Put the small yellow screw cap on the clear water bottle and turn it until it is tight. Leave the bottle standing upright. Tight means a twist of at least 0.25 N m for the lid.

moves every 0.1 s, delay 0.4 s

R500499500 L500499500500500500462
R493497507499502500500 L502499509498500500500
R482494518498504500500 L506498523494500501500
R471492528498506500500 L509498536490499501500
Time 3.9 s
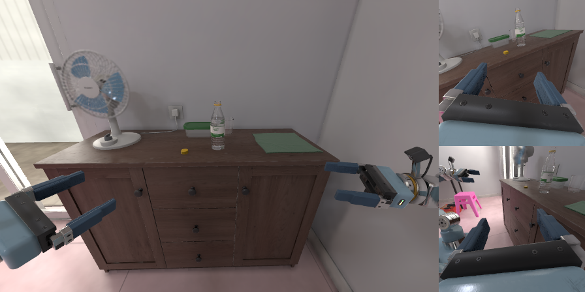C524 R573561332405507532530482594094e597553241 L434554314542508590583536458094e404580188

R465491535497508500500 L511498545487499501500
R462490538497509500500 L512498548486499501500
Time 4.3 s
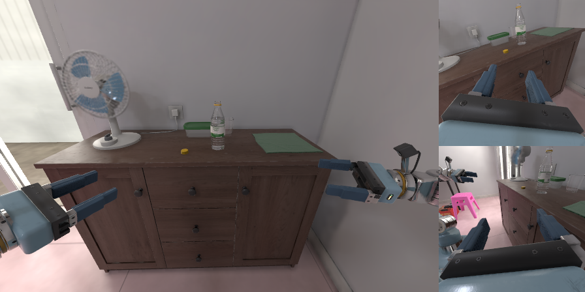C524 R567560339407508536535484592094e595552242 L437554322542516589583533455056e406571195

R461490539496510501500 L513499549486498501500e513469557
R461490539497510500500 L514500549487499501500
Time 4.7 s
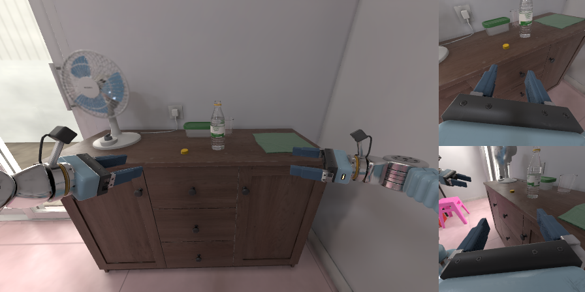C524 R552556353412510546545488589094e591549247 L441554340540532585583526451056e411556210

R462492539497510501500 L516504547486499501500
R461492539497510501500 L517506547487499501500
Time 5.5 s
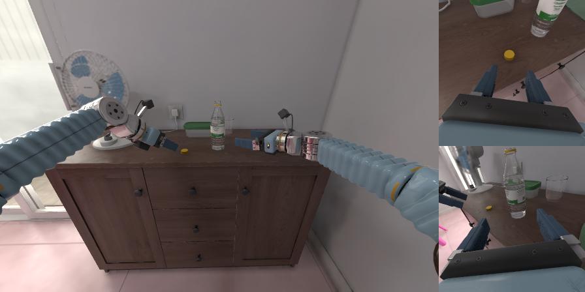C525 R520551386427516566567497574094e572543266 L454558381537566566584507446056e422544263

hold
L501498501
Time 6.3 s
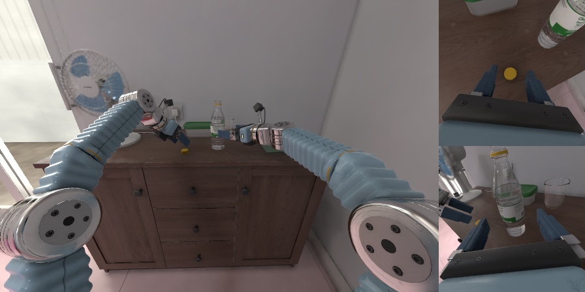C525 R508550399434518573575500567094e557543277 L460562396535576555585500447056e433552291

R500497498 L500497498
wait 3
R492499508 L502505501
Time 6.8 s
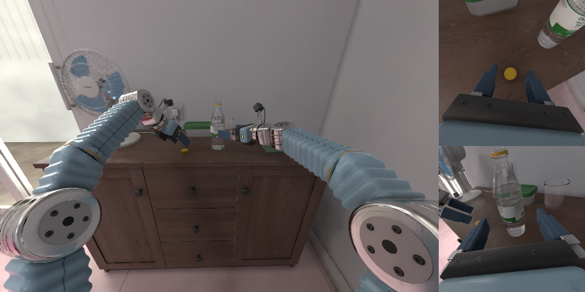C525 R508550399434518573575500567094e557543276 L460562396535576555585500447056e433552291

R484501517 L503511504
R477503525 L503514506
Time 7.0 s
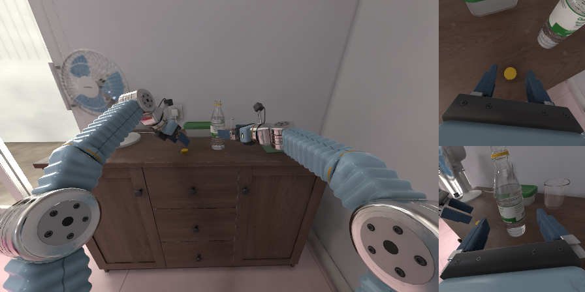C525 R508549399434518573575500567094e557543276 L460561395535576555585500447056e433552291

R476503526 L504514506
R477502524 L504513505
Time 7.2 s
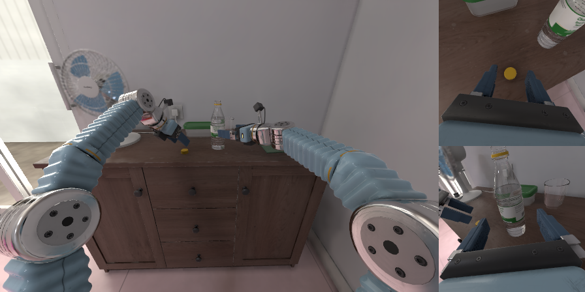C525 R508549399435518573575500567094e556543277 L460561395535576555585500447056e433552291

R480501520500500500492 L503511504500500500490
R485500516 L503508503
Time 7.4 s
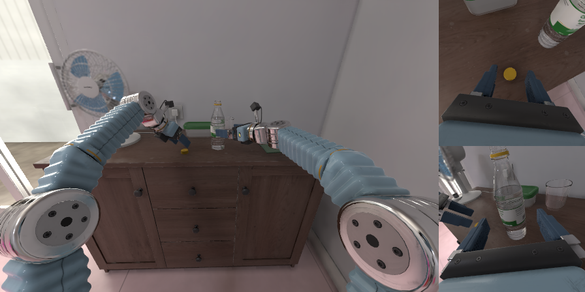C525 R505550402434518573575500567094e553544280 L461564396535576555585500447056e433552291

R489500512 L502506502
R495499506
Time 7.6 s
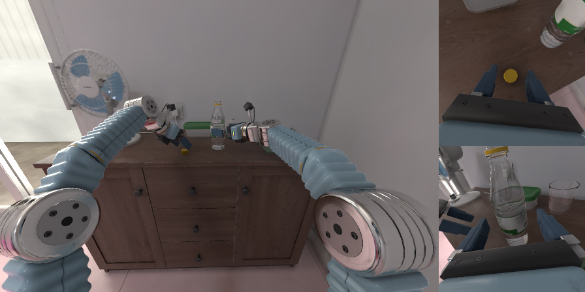C525 R500551408434518573574500567094e548546286 L462567398535576555585500447056e433552291

hold
L501498499
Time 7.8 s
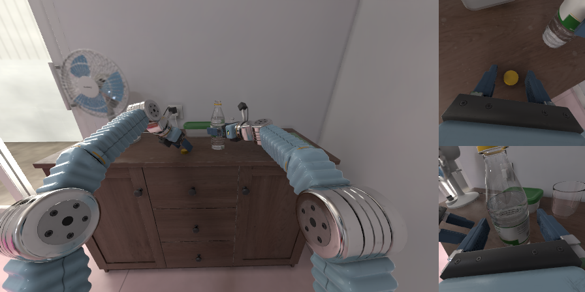C525 R496551413434518573574500567090e544549290 L462570399535576555585500447051e432552291

R500498499501500500460 L501498499500500500460
R500499499501500500460 L501498499500500500460
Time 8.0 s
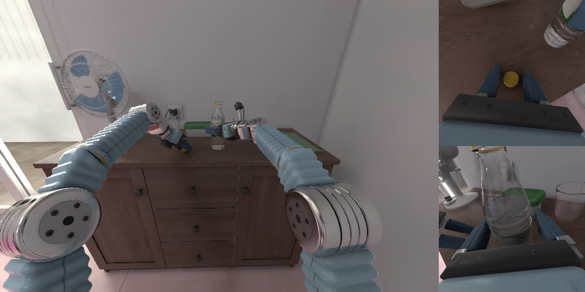C525 R493552415434519573574500567086e542551294 L463571399535576555585500447046e432552292

R500499499500500500460 L500498499500500500460
R501498499500500500460 L500499499500500500469
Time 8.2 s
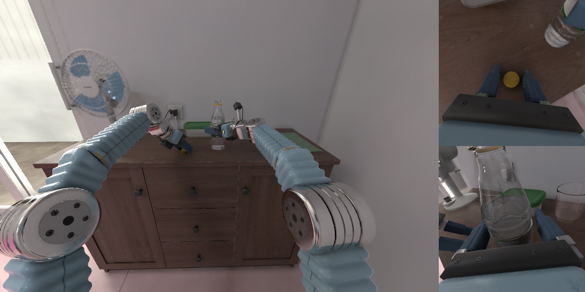C525 R493552416434518573574500567086e542551294 L463572400535576555585500447046e432552292

R500498499500500500490 L500499499
R501498499500500500490
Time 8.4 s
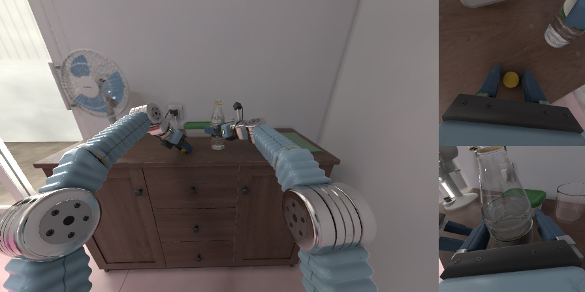C525 R492552416434518573574500567079e542551294 L463572400535576555585500447038e432552292

R500498499500500500490
R500498499500500500490
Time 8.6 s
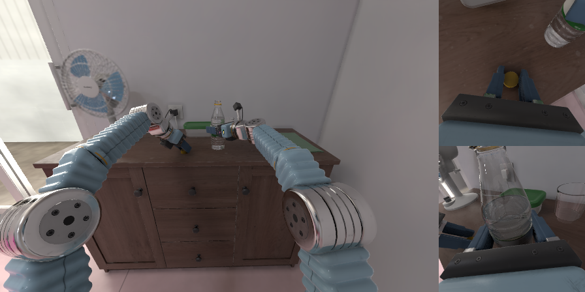C525 R492552416434518573574500567065e542551294 L463571400535576555585500447031e432552292

hold
hold
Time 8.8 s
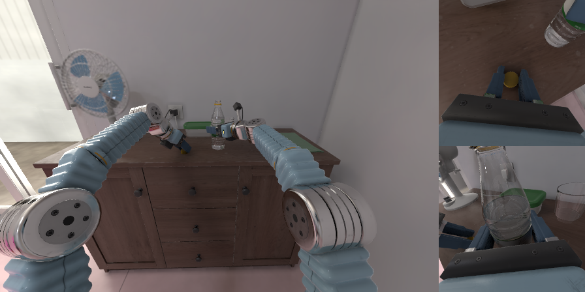C525 R492552416434518573574500567065e542551294 L463572399535576555585500447031e432552292

hold
hold
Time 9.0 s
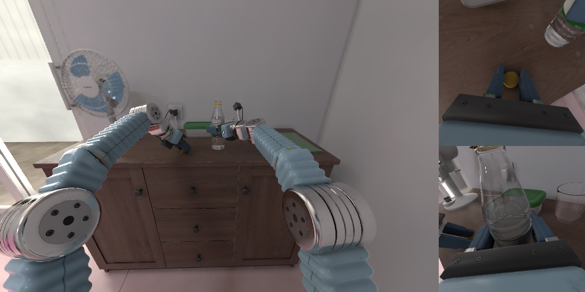C525 R492552416434518573574500567065e542551294 L463572399535576555585500447031e432552292

R501489492 L501492497
R501481484500499500500 L502484494500501500500
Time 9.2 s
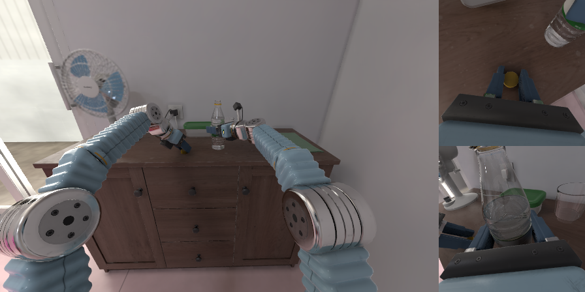C525 R492552416434518573574500567065e542551294 L463572399535576555585500447031e432552292

R502479470500497500500 L503478488501502500500
R503485459500496500500 L504477482501503500500
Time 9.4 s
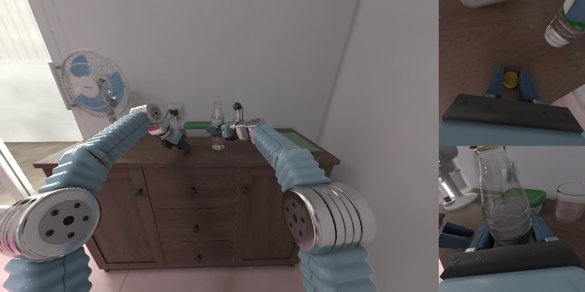C525 R492552416434518573574500567065e542551294 L463572399535576555585500447031e432552292

R504490448500496500500 L506480472500503500500
R504494443500496500500e530483454 L508485465500504500500
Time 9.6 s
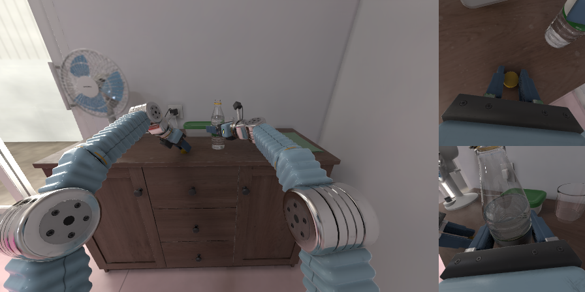C525 R492550414434518573574500567065e542551293 L463570399535576555585500447031e433552291

R503496442500496500500 L508489461500504500500
R503497441500495500500 L509489458500504500500
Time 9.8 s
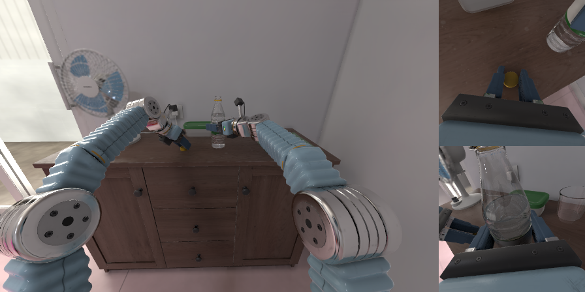C525 R493547408433518572573500569065e544548289 L463566396536576555584500446031e433552291

R504501442500495500500 L509490457499504500500
R504506443500495500500 L508492458499504500500
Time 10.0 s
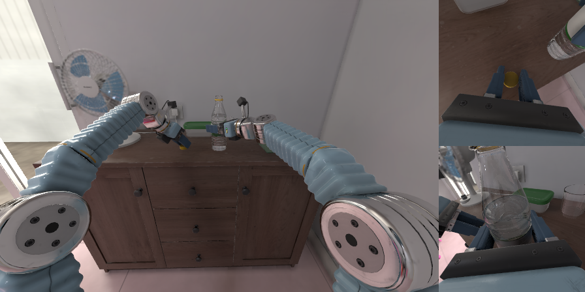C525 R494545394430518570571500571065e553542275 L465562389537575554582500443031e431548284

R503516447499495500500 L509493459499504500500
R502527452499495499500 L509493458500504500500
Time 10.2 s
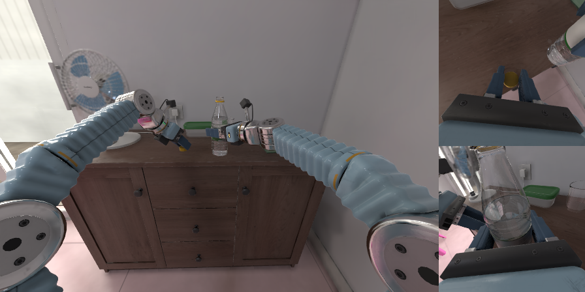C525 R494545385429517568569500572065e557541271 L466560382538575553581500441031e430547280

R502538462500496499500 L508495458500504500500
R502545470500496500500e538518500 L508496457499504500500
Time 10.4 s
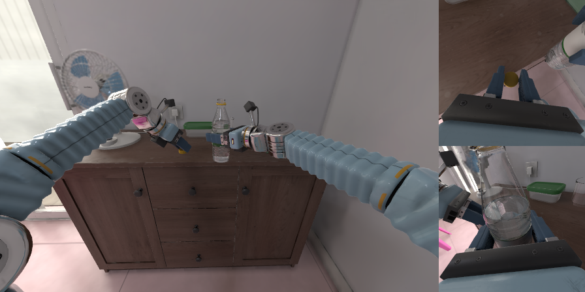C525 R495546373427517566567500574065e567541263 L468559374540575552579500439031e428545273

R503550478500496500500 L509497457499504500500
R502553483500495500500 L510499458499504500500
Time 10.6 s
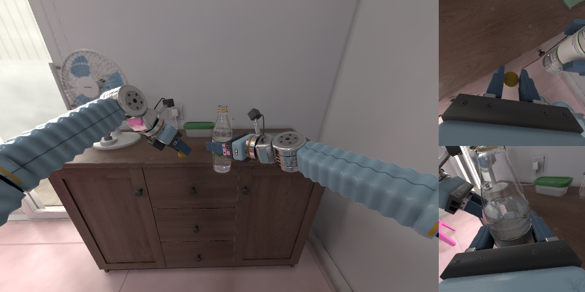C525 R496550363425517563564500577065e578543257 L470557365541575551578500437031e426543266

R499555485499495499500 L512501459499504500500
R494554485499495499500 L515503463499504500500
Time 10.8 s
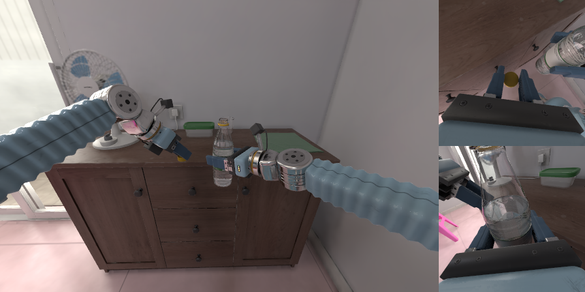C524 R496559356423517562563499578065e586546254 L472557357543575550576500435031e424542259

R486548486500496499500 L518507473500504500500
R479541488500496500500 L521511485500503500500
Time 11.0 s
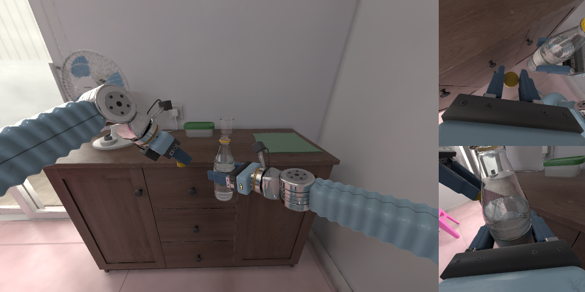C524 R497573351421517559560500580065e601556261 L474557346544575548574500433031e421543249

R475530491499496500500 L521511495500503500500
R477519493 L517509500
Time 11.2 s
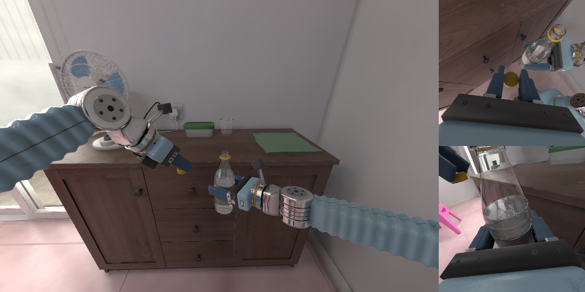C525 R497582349420518557558500582065e606562267 L476557340545576547572500431031e420543246

R486508496500499499500 L509505501500501500500
R495501498
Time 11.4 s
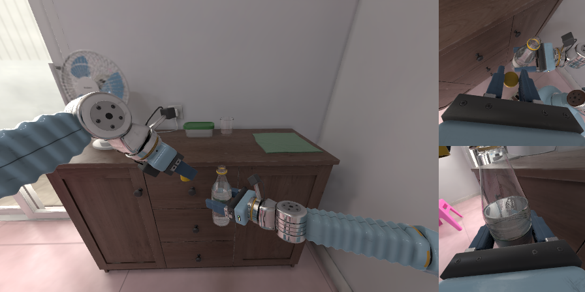C524 R493592347418518555555499583065e614575279 L480559335546575546571500429031e418544242

R500497499 L500498499
hold
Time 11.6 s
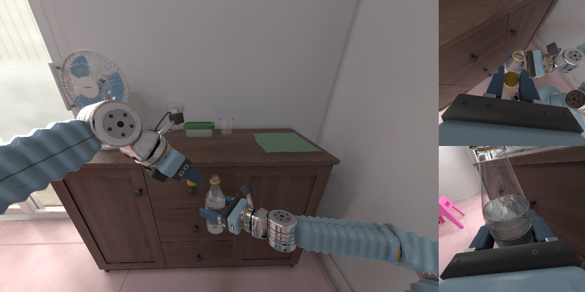C525 R487599345417518552553500585065e613585293 L485562335547576545569500428031e419543243

L502499501
L510499509
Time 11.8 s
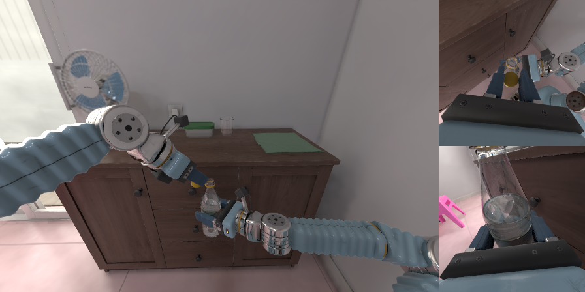C525 R486600344417518552553500585065e612586295 L486563335547576545569500428031e419543243

L519500517
L520503518
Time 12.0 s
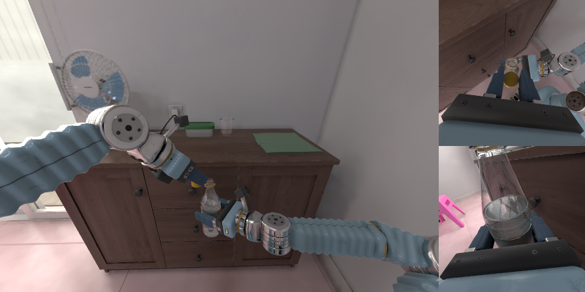C525 R486600344417518552553500585065e612586294 L486563335547576545569500428031e419543243

L515504513
L508502506
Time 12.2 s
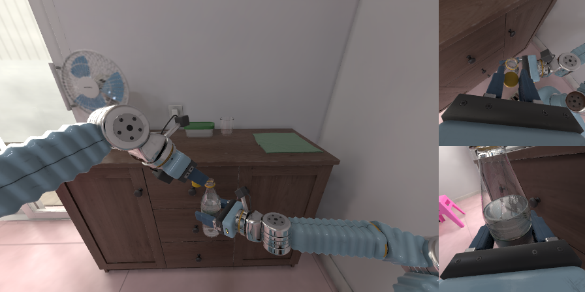C524 R486600345417518552553500585065e612586294 L487563336547576545569500428031e419543244

hold
hold
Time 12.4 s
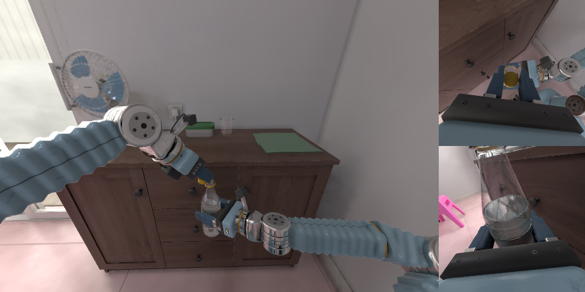C525 R486600345417518552553500585065e612586294 L491563340547576545569500428031e421542248

hold
L500500499
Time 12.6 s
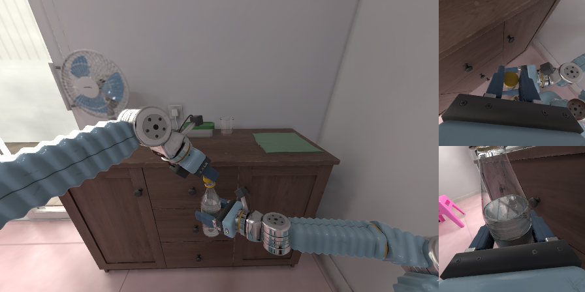C525 R486600344417518552553500585065e612586294 L494565342547576545569500428031e423542252

L500501500
L500503500
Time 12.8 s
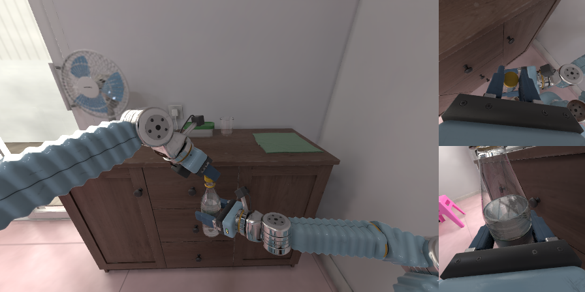C525 R486599344417518552553500585065e612586294 L494565342547576545569500428031e423542252

L499504499
L499504499
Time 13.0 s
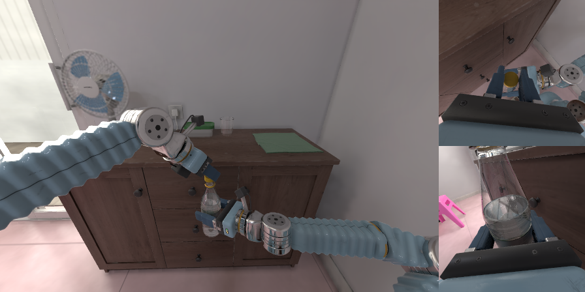C525 R486599344417518552553500585065e612586294 L494565342547576545569500428031e423542252

L500502499
L500502499
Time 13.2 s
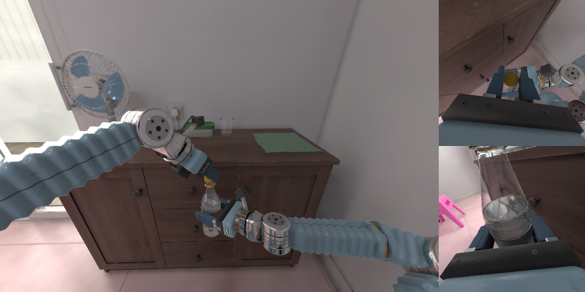C525 R486599344417518552553500585065e612586294 L494565343547576545569500428031e423542252

L500502499
L499502499
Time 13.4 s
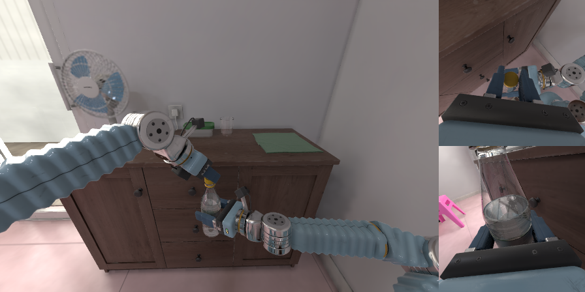C525 R486599344417518552553500585065e612586294 L494567342547576545569500428031e423542252

R500498499 L500498499
L500498499
